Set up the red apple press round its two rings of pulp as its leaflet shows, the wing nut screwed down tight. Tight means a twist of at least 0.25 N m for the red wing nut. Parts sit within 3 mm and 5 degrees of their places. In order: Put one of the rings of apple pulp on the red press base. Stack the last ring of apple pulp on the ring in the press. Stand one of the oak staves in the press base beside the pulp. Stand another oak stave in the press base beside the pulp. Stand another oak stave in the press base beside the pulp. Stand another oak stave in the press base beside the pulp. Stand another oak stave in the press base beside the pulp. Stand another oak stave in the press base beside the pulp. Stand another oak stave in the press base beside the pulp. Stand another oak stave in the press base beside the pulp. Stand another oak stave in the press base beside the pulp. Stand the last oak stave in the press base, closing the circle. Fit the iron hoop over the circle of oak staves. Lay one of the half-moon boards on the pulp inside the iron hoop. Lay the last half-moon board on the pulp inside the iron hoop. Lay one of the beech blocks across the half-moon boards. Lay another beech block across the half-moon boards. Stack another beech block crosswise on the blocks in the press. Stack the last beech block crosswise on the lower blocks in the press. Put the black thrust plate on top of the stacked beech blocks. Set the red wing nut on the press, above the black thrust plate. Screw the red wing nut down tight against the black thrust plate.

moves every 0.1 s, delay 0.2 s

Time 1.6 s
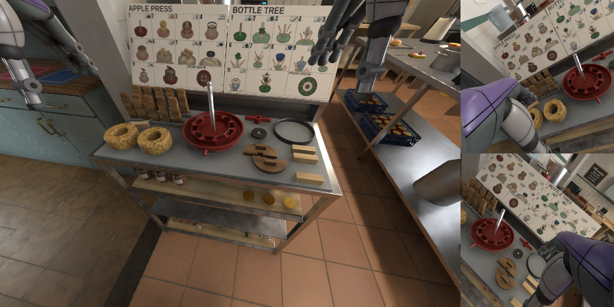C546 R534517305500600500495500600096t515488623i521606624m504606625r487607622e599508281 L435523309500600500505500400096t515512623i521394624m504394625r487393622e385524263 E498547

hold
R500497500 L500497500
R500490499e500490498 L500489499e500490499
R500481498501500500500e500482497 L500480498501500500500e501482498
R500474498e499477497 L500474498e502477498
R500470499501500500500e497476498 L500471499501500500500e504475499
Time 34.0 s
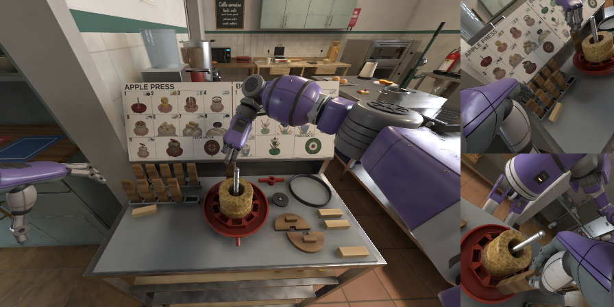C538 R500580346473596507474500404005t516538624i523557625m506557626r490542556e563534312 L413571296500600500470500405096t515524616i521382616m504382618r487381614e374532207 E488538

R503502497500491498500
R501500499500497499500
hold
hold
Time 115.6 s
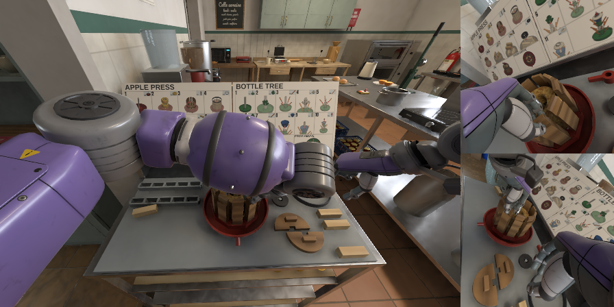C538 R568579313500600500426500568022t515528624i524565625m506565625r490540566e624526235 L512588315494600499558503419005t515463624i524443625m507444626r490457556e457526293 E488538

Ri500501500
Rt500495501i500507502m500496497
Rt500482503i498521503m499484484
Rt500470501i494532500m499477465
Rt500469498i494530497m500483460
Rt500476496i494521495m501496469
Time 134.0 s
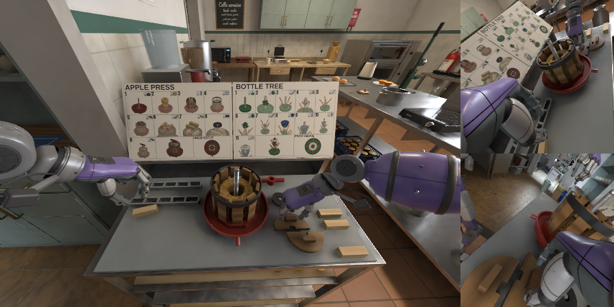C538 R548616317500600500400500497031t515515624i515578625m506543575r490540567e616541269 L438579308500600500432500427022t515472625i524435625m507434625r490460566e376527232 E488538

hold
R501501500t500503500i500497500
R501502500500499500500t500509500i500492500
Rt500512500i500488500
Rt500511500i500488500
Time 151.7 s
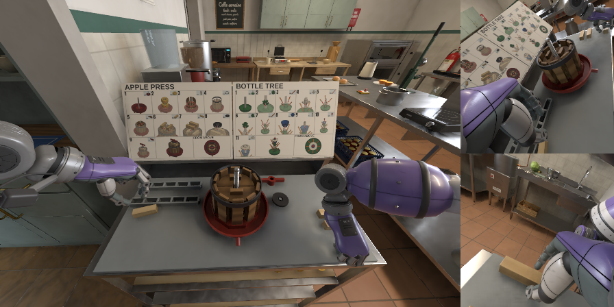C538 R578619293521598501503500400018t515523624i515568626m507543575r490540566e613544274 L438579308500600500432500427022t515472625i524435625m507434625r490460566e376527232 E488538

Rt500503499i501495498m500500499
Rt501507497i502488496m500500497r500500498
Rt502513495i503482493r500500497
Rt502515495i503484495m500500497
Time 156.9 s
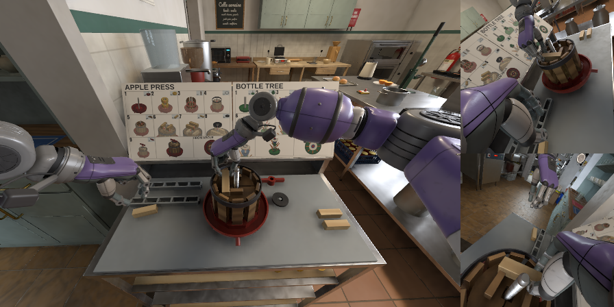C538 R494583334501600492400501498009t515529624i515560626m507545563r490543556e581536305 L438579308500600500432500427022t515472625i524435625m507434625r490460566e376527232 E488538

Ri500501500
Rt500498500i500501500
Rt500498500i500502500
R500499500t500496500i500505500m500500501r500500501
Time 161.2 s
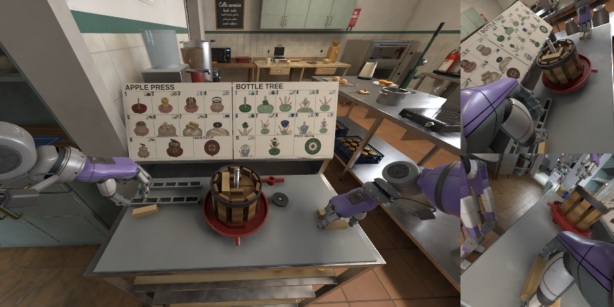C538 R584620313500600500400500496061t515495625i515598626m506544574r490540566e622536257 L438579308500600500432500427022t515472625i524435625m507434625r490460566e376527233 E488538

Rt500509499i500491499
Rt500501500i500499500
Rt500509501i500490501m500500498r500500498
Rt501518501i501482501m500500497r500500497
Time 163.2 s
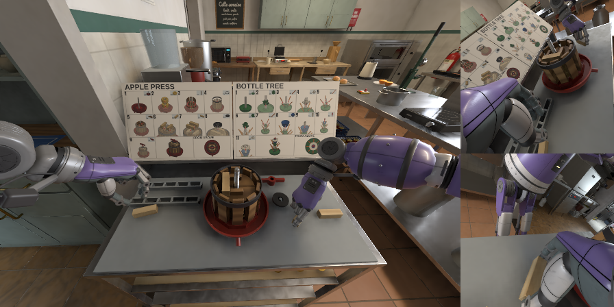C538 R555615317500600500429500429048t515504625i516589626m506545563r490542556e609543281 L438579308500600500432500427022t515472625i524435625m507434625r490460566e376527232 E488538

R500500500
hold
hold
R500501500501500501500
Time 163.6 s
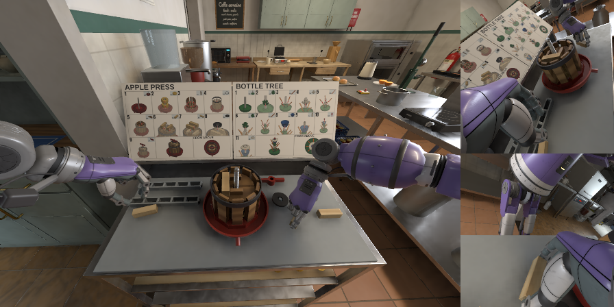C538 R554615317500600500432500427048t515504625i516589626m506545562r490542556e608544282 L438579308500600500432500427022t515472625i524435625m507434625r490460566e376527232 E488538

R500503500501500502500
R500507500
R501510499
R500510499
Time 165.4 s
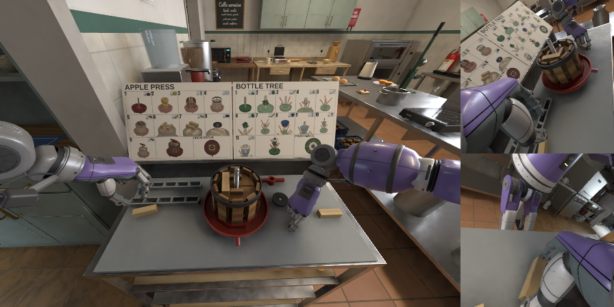C538 R554620317499600501432500427052t515501624i516591625m506545562r489543556e607546283 L438579308500600500432500427022t515472625i524435625m507434625r490460566e376527232 E488538

R500482500499508500500r501497507
R501482500498516499500m500500506r501498507
R502482502497526497500m500500506r501499505
R502483503495535497500m500500505r500500503
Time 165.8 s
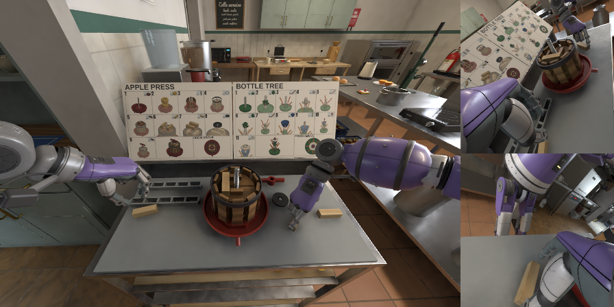C538 R554615317499600501428500430059t515496624i515597625m506544567r489542560e609544281 L438579308500600500432500427022t515472625i524435625m507434625r490460566e376527232 E488538

R502490504494542498500m500500504
R503499505494546499500
R504507506494545500500
R504511507493546501500
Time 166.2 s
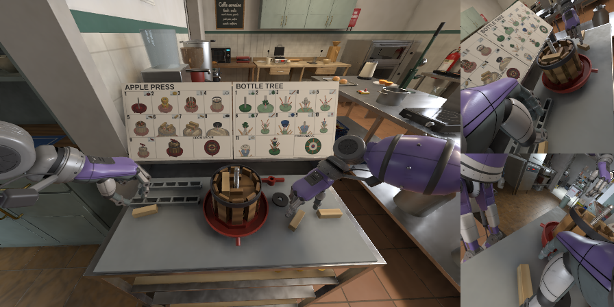C538 R555608318501600492402500481059t515496624i516597625m506544574r490540565e615540273 L438579308500600500432500427022t515472625i524435625m507434625r490460566e376527232 E488538

R505512507494544502500
R507511506495540502500
R507507504497530502500
R505504503498520502500
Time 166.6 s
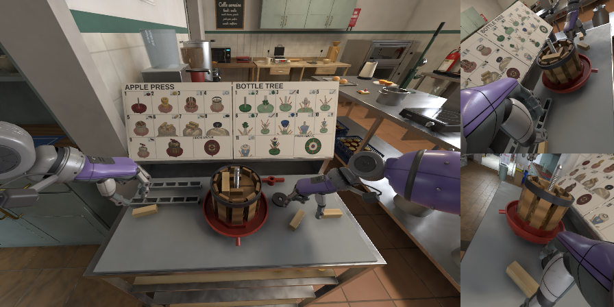C538 R557612321492598485411500546059t515496624i516597625m506544574r490540565e619538263 L438579308500600500432500427022t515472625i524435625m507434625r490460566e376527232 E488538

R503502502499511501500
hold
hold
hold
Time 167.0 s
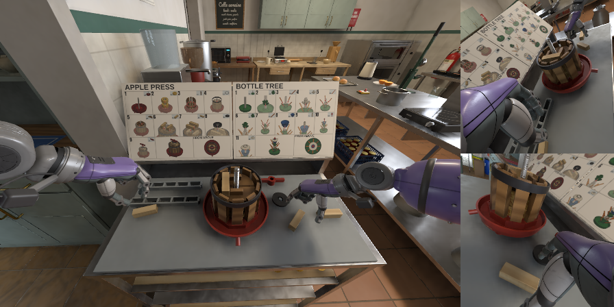C538 R558614322486598485427500568059t515496624i516597625m506544574r490540565e621536259 L438579308500600500432500427022t515472625i524435625m507434625r490460566e376527232 E488538

Rt500505500i500494500
R500501500t500511500i500489500
Rt500511500i500489500
R500501500t499511500i499489500
R501505500t499511500i499488500
R501510500500501500500t500510500i500489500
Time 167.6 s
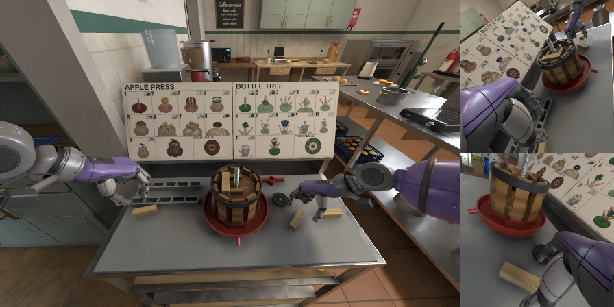C538 R558614322486598485427500568046t515505625i516587626m506544574r490540565e621536259 L438579308500600500432500427022t515472625i524435625m507434625r490460566e376527232 E488538

R500511500t500510500i500494500
R500509500t500508500i500494500
R500506500t500501499i500495499
Rt500499500i500497500
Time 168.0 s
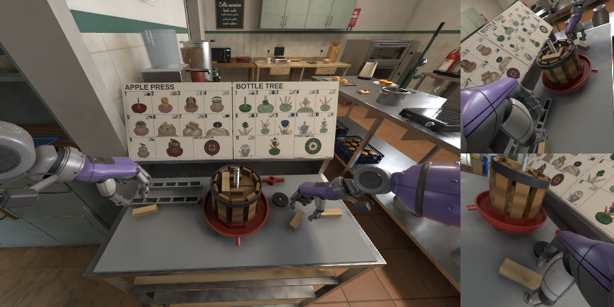C538 R559618322486598485427500568028t515517625i515575626m506544574r490540565e620537260 L438579308500600500432500427022t515472625i524435625m507434625r490460566e376527232 E488538

Rt500501500i500498500
Rt501508499i501493499m500500499r500500499
Rt500502500i500497500m499500500r500500501
R500501500t500506500i500493500m500500501
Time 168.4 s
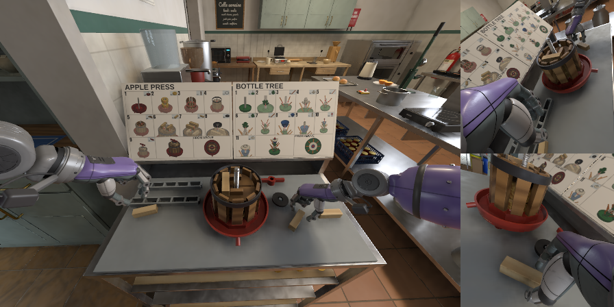C538 R559619322486598485427500568023t515519624i515571625m506544574r490540565e620538260 L438579308500600500432500427022t515472625i524435625m507434625r490460566e376527232 E488538

Rt500509501i500491501m500500501r500500501
Rt500511500
Rt500507500
Rt500504498i501494498m500500499
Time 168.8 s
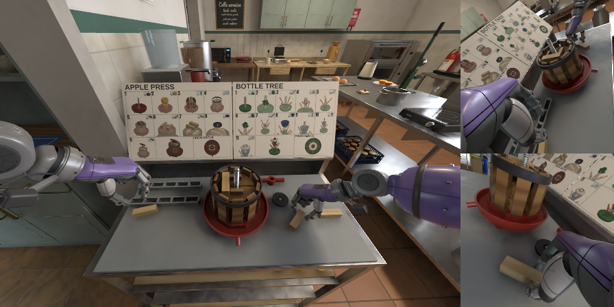C538 R559619322486598485427500568012t515527624i515564626m506544574r490540566e620538261 L438579308500600500432500427022t515472625i524435625m507434625r490460566e376527232 E488538

Rt501510496i502488495m500500497r500500497
Rt502516494i503483493
Rm500500497r500500497
Rt502517495m500500497r500500497
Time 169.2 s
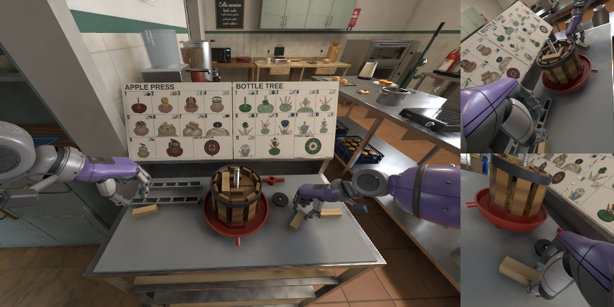C538 R559619322486598485427500568009t515528625i515561626m506544574r490540566e620538261 L438579308500600500432500427022t515472625i524435625m507434625r490460566e376527232 E488538

R500498500m500500497r500500497
R500489500m500500497r500500497
R499479501
R495469501500498500500i502485495m500500497r500501497
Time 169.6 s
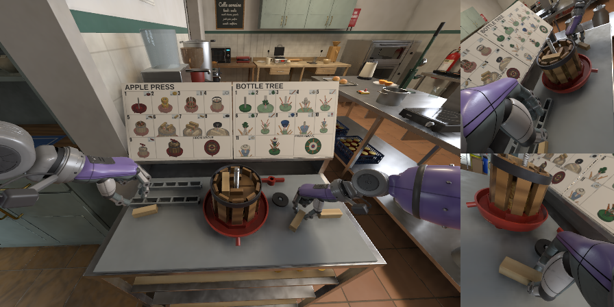C538 R559619322486598485427500568008t515529624i516560625m506544570r490541561e620538260 L438579308500600500432500427022t515472625i524435625m507434625r490460566e376527232 E488538

R488461501501496500500
R477455504502491499500
R467452506502486498500m500500497r500501498
R458451509503481498500
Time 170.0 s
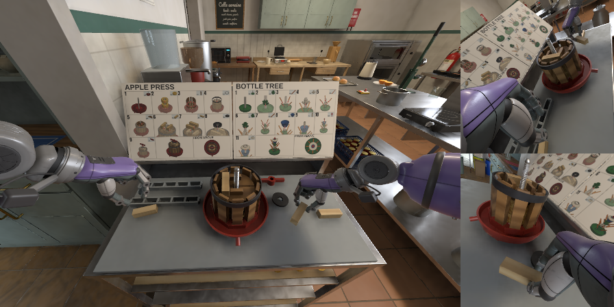C538 R556606323486598485425499566008t515529624i515560625m507544567r490541558e621535258 L438579308500600500432500427022t515472625i524435625m507434625r490460566e376527232 E488538

R456456511504477498500
R452459513505473498500m500501498r500501499
R449466514505472498500e466501554
R447476515505474499500
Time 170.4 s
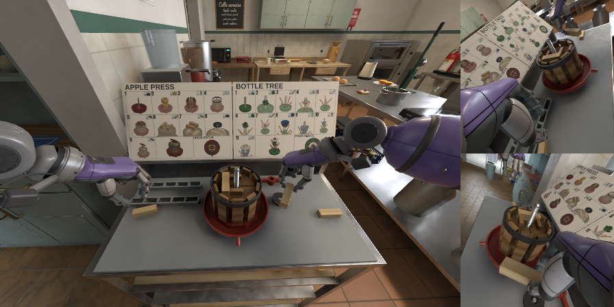C538 R540586326493599488410499544008t515529624i515561625m507544564r490542556e616537270 L438579308500600500432500427022t515472625i524435625m507434625r490460566e376527232 E488538

R448485514505478499500
R459494510503484500500
R473498506502489500500
R486500503
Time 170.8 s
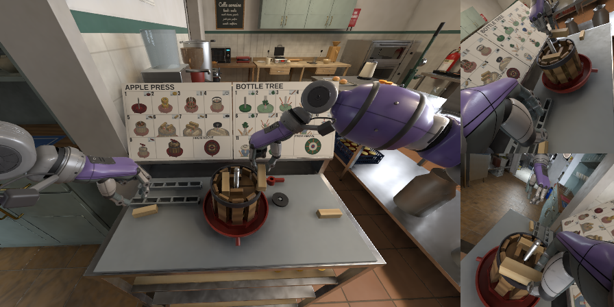C538 R518575332499600493400500507009t515529624i515561625m507545563r490543556e600538292 L438579308500600500432500427022t515472625i524435625m507434625r490460566e376527232 E488538

R495500501501498501500
R499501500
hold
R500500500
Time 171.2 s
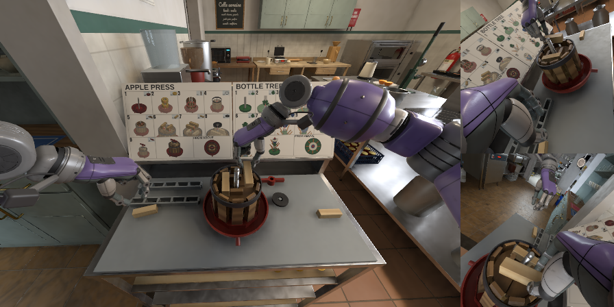C538 R510575334500600495400500496009t515529624i515561625m507545562r490543556e593539298 L438579308500600500432500427022t515472625i524435625m507434625r490460566e376527232 E488538

hold
hold
R500501500499501500500
R500503500497501500500
R499509500
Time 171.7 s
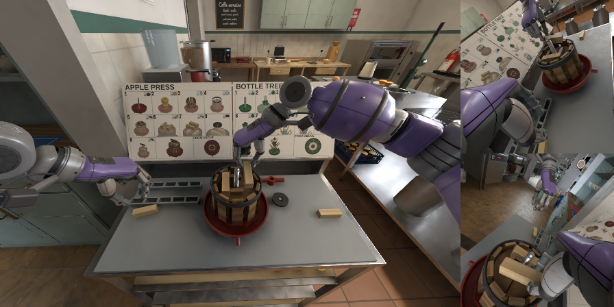C538 R510575334499600495400499496009t515529624i515561625m507545562r490543556e593539298 L438579308500600500432500427022t515472625i524435625m507434625r490460566e376527232 E488538

R499513500
R500515500
R501514500
R501511500
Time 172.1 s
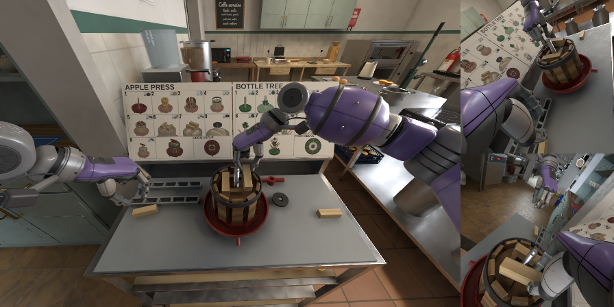C538 R510579334499600493400499497009t515529624i515561625m507545562r490543556e592540298 L438579308500600500432500427022t515472625i524435625m507434625r490460566e376527232 E488538

R500507500
R500504500
hold
R500501500
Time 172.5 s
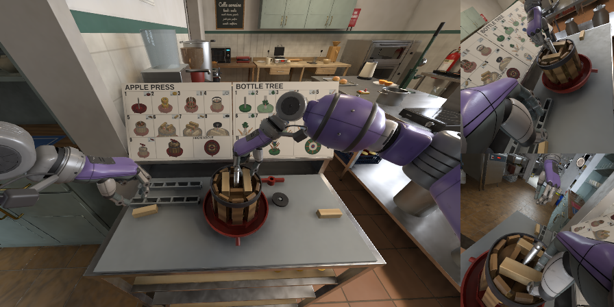C538 R510583334499600493400499497009t515529624i515561625m507545562r490543556e593542298 L438579308500600500432500427022t515472625i524435625m507434625r490460566e376527232 E488538

hold
hold
Rt501512497i502488496
R500499500t501504499i501496499
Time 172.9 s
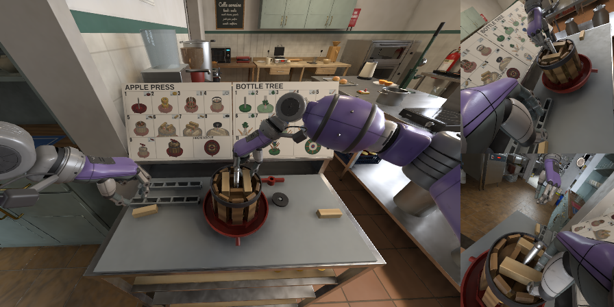C538 R510584334499600493400499497009t515529624i515561625m507545562r490543556e593543298 L438579308500600500432500427022t515472625i524435625m507434625r490460566e376527232 E488538

Rt500499500i500501500
Rt500499500i500501500
Rt500498500i500502500
R500499500t500498500i499502500e501496500
R500493500t500495500i499506500m500500502r500499502
R502487500t500497500r500499505
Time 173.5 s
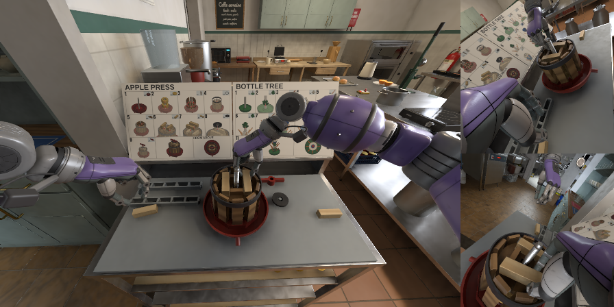C538 R510583334499600493400499497012t515527624i516563626m507545562r490543556e592543298 L438579308500600500432500427022t515472625i524435625m507434625r490460566e376527232 E488538

R510488499t500499500m500499507r500497506
R521492499t500501500m500497506r500498507
R536500498501500500500m500499507r500499505
R548508496m500500505r500500504
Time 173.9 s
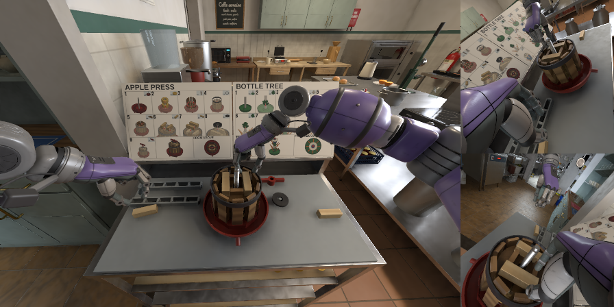C538 R512579334500600493400499497018t515524624i515569626m507545565r490542560e594540297 L438579308500600500432500427022t515472625i524435625m507434625r490460566e376527232 E488538

R553514494501500500500
R552520493501499500500
R551526493501499500500m499500502
R551530493501500500500
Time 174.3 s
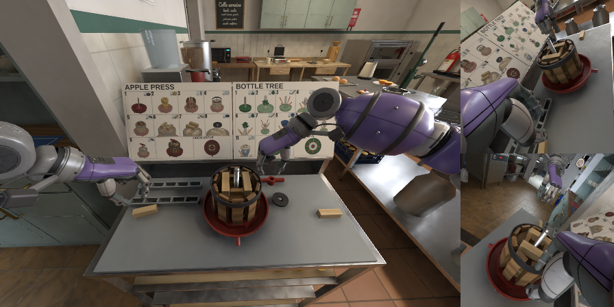C538 R531582333499600495400499497017t515524624i515569626m507543573r490540565e605540286 L438579308500600500432500427022t515472625i524435625m507434625r490460566e376527232 E488538

R550532492501500500500
R548532491501500499500
R548533491502500499500
R548533490
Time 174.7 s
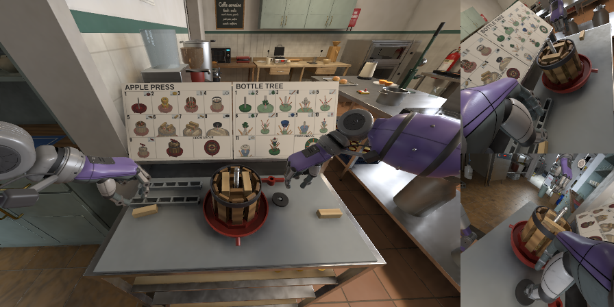C538 R553594329499600497400499496017t515524624i515569626m506543574r490540566e614540273 L438579308500600500432500427022t515472625i524435625m507434625r490460566e376527232 E488538

R546531490501499500500
R543527490
R534521493501500499500
R522513495
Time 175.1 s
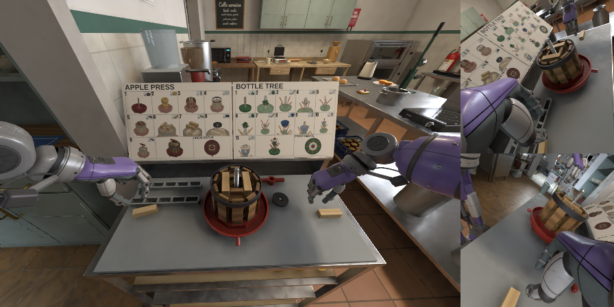C538 R573608325499600499400499496017t515524624i515569626m506543574r490540566e619539264 L438579308500600500432500427022t515472625i524435625m507434625r490460566e376527232 E488538

R510507497
R504503499
hold
hold
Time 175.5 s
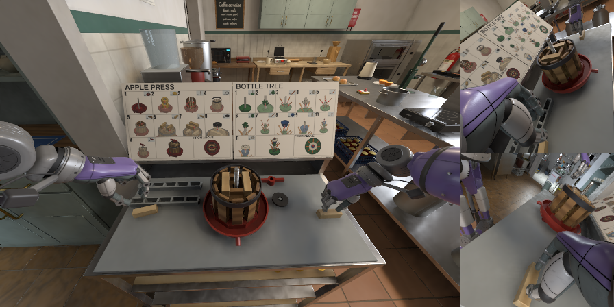C538 R584614323500600500400499496017t515524624i515569626m506543574r490540566e620538262 L438579308500600500432500427022t515472625i524435625m507434625r490460566e376527232 E488538

hold
Rt500495500i500505499
Rt500489500i500510499
Rt500484500i500515500
R499502500t500482500i500518500
